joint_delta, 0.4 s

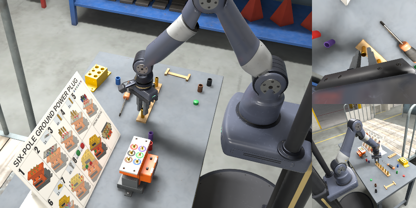R joints -8 46 95 0 39 -52, 485 61 869, 0 0 -100, 87 -50 0, 21. Torso joints 541. Base. Camera 187 1100 1893, 17 -72 -68, -96 -27 4

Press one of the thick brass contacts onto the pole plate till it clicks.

R500497501500503500486 B500500500
